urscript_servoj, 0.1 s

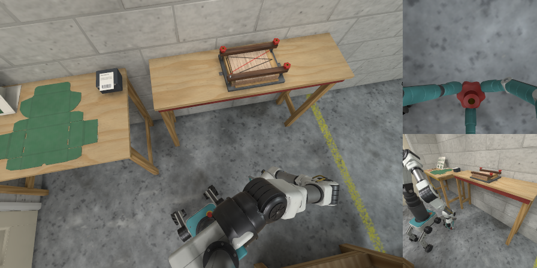R joints -33 50 -17 80 -134 28 5, 68 -432 288, 1 0 -100, -100 -4 -1, 29, tips 0 -18 197, 18 12 198, -20 13 199. Torso joints 226. Base. Head -34 69. Camera 160 -41 1722, 30 -20 -93, -56 -83 0
servoj([-0.5767, 0.8719, -0.2959, 1.3993, -2.3454, 0.4858, 0.0829])
rq_move(212)
set_thumb([0.000, -0.018, 0.197])
set_index([0.018, 0.012, 0.198])
set_middle([-0.020, 0.013, 0.199])
set_torso([0.226])
set_base([0.000, 0.000, 0.0000])
set_head([-0.5993, 1.2002])

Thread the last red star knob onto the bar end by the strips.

servoj([-0.5975, 0.8735, -0.2951, 1.4056, -2.3470, 0.5034, 0.0871])
rq_move(182)
set_thumb([-0.001, 0.017, 0.182])
set_index([-0.033, -0.017, 0.168])
set_middle([0.035, -0.017, 0.165])
set_torso([0.251])
set_base([0.000, 0.000, -0.0001])
